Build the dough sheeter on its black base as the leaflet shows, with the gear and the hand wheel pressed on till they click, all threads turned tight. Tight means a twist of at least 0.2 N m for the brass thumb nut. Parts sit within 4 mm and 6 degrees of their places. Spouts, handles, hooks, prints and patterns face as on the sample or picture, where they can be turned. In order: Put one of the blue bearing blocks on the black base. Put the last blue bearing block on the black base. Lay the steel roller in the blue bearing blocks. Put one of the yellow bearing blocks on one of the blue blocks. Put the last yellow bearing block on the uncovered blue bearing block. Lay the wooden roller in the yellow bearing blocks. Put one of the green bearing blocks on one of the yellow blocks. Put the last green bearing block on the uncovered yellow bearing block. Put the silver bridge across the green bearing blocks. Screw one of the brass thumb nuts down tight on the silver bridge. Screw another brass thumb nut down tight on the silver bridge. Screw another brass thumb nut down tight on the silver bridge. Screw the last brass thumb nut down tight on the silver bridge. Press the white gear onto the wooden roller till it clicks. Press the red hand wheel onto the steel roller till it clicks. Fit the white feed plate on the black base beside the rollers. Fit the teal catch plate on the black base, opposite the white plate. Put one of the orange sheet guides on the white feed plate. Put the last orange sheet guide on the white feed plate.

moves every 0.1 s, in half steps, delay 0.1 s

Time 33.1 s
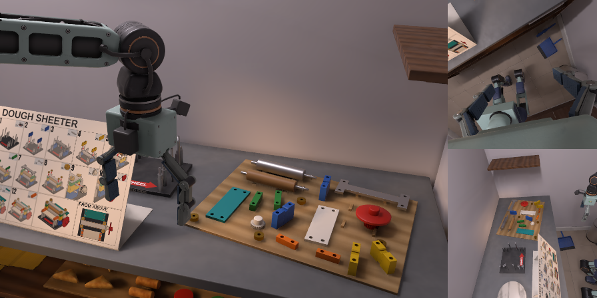C527 R470612412501600500588499453138e391538375

hold
R500496500
R500488500e500488500
R500476500e500474500
R500464500e500462500
R500456500e500458500
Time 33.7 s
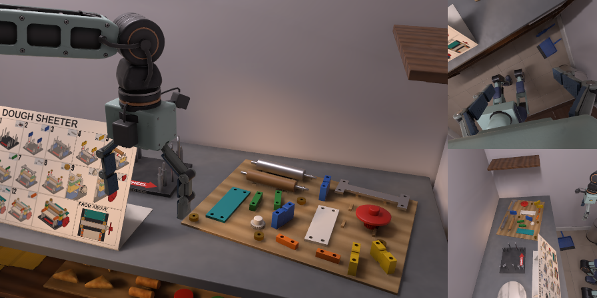C527 R470608412501600500588499453138e391535375

R500446500e500456500
R500452500e500458500
R500460500e500460500
R500462500e500460500
R500460500e500460500
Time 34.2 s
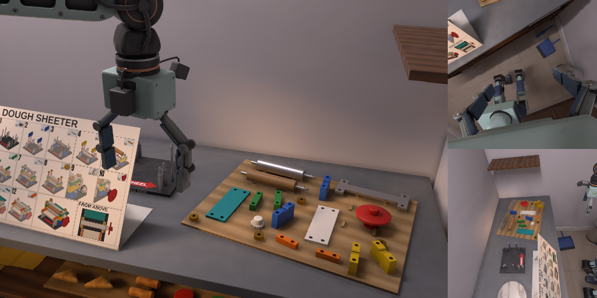C527 R470594412501600500588499453138e391522375

R500458500e500460500
R500460500e500460500
R500462500e500460500
R500462500e500460500
R500462500e500460500
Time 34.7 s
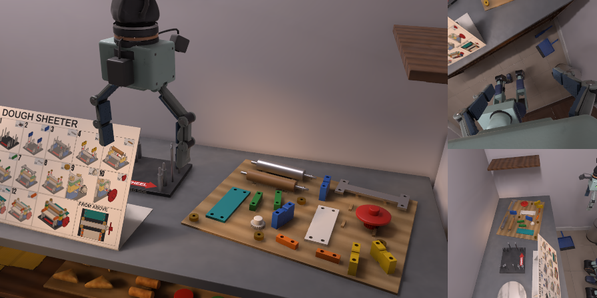C527 R470583412501600500588499453138e391511375

R500460500e500460500
R500458500e500460500
R500460500e500460500
R500462500e500458500
R500470500e500458500
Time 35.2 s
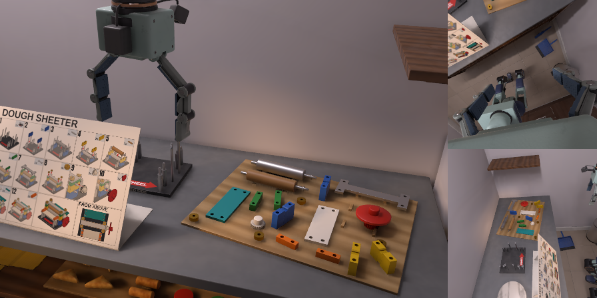C527 R470573412501600500588499453138e391502375

R500480500e500468500
R500492500e500486500
hold
hold
B502499500
B507495500
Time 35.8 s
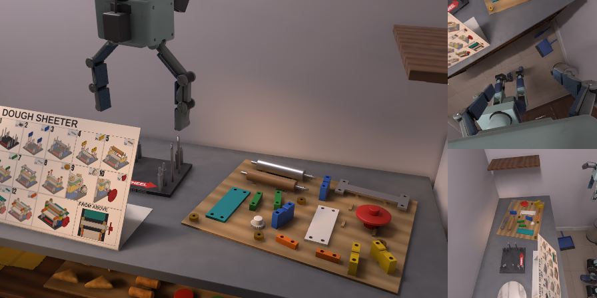C527 R470570412501600500588499453138e391496375

B515489500
B523482500
B530477500
B535473500
B540470499
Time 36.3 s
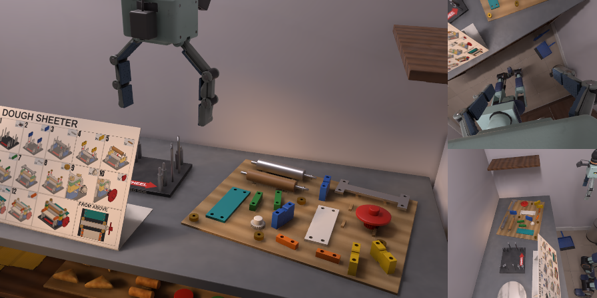C527 R480569417501600500588499453138e402496380

B544466499
B546465500
B546465500
B546465500
B543467499
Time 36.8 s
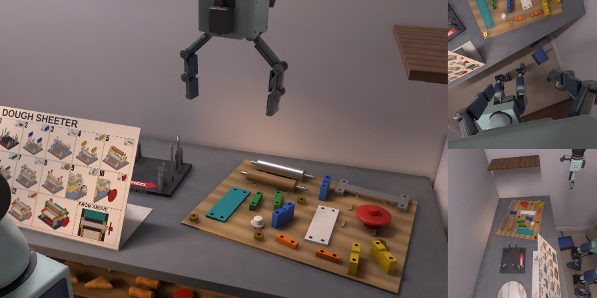C527 R511569431501600500588499453138e435496395

B540469499
B536473500
B531477500
B524482500
B517487500
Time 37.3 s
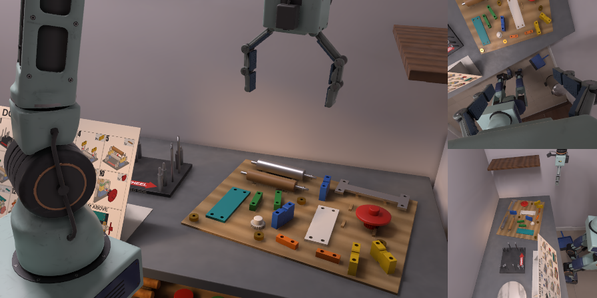C527 R532570441501600500588499453138e453496403

B509493500
hold
hold
hold
hold
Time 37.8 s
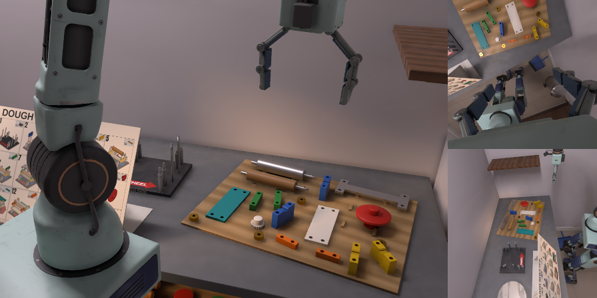C527 R537569443501600500588499453138e459496406

hold
R500482508500502500496
R502464521500502500477
R506468555500506500500
R511484587500512500463
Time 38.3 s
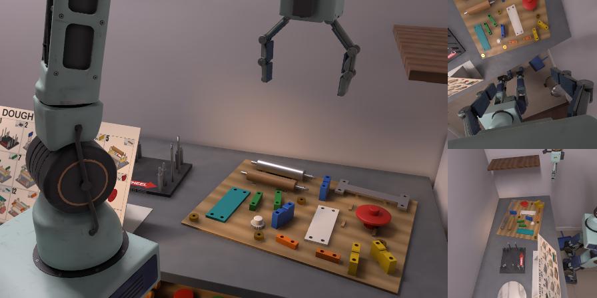C527 R538564448501600500587499450119e461496408

R515498607499514501500
R514508608499514501469
R514520606501512501500
R512534599503512500473
R510556586501512499500
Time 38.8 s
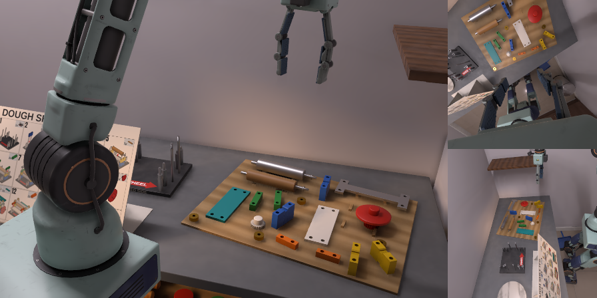C527 R542566474500600499581500441070e472501421

R508576573501510499490
R506588558503506500500
R506596544503506500492
R505602535
R504606528501504499497
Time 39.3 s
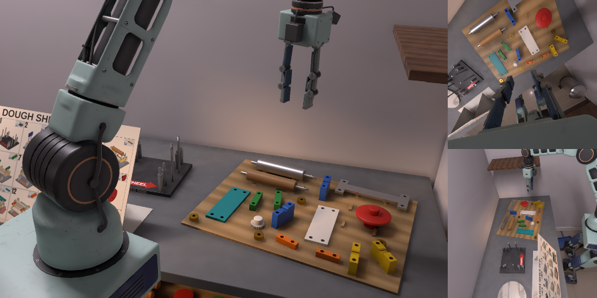C527 R544589491500600500576500435047e479508433

R502606521
R501608517501502499500
R502608515500502500500
R502606510500502500496
R502606507
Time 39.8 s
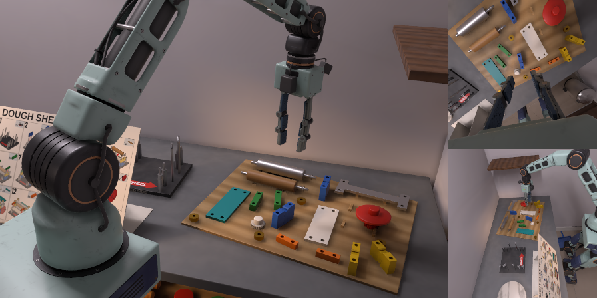C527 R545618497500600499574500433043e485516441

R500606506501502499500
R499608504
R500604503
R500588500
R500568500
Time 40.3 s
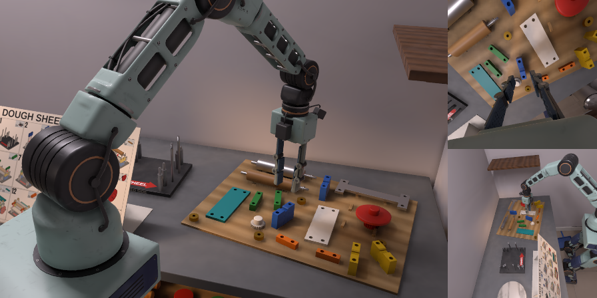C527 R545649498500600499574500432040e493528451

R500542500
R500526500
R500512500
hold
hold
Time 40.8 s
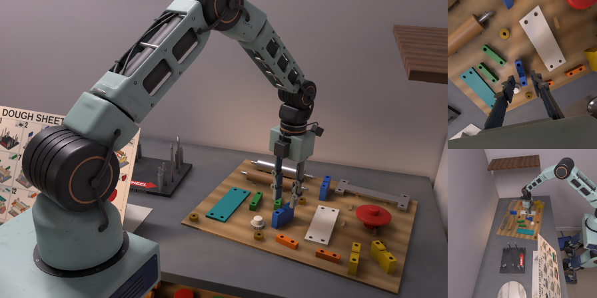C527 R545656498500600500574500432040e495532452

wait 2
R499516501
R499532504
R500542503
R500540500
R499528499
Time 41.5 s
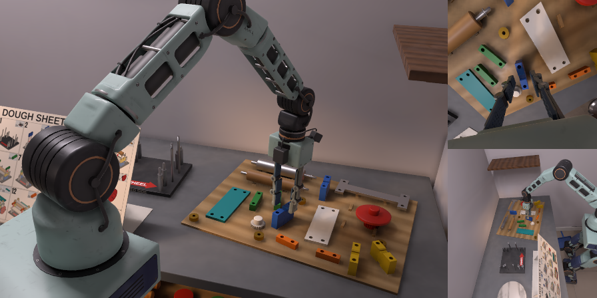C527 R545662499500600500574500432040e497536455

R500516500
R500508500
hold
hold
R499500499500500500460
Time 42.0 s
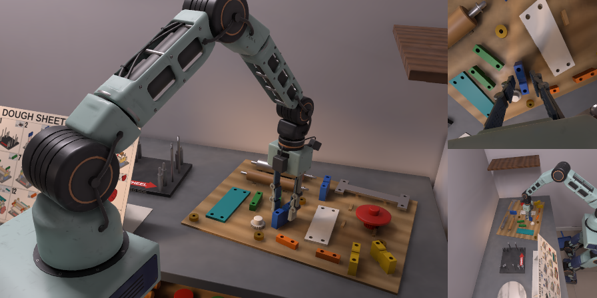C527 R545666499500600500574500432040e498537455

R500500500
hold
hold
hold
hold
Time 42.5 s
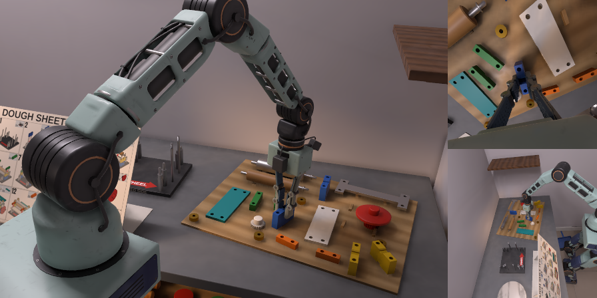C527 R545666499500600500574500432018e498537455

hold
hold
R499476501
R494450503
R479426511500498500500
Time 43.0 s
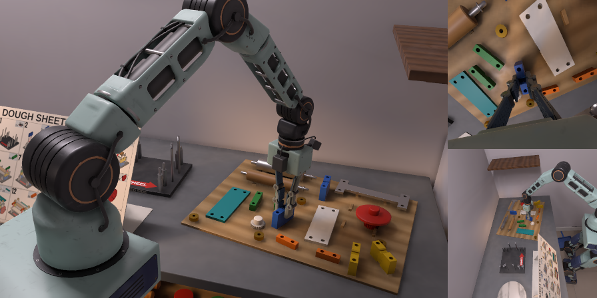C527 R545664499500600500574500432017e497536455

R461416521500496500500
R443420532499494501500
R429432541499492501500
R421448544499490501500
R415456547500490500500
